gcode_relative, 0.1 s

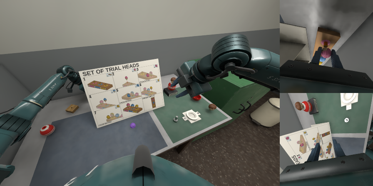R 426 -147 220, 44 22 -87, -79 -36 -49, 42. L 609 310 57, 31 -44 -84, 90 43 10, 31. Base. Camera 113 2 473, 75 2 -66, 2 -100 0

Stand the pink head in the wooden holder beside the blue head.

T2 G91 G1 X0.1 Y-0.2 Z-1.0 A0.4 B0.1 C0.3 S27.5
